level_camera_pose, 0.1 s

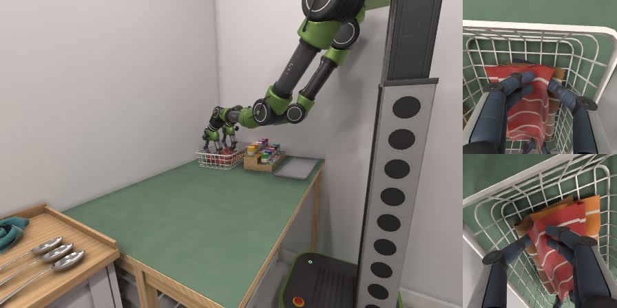R -25 295 1325, 0 100 0, 74 0 -67, 18, tips 0 -18 146, 12 17 146, -12 17 146. L -113 295 1152, 0 100 0, -86 0 50, 18, tips 0 18 146, 12 -17 146, -12 -17 146. Base. Camera 1127, -1 25 97, 100 4 0
R494574581500600500574500433018t500500500i500500500m500500500 L472574538500600500414500550018t500500500i500500500m500500500 B500500500

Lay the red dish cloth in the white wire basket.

hold
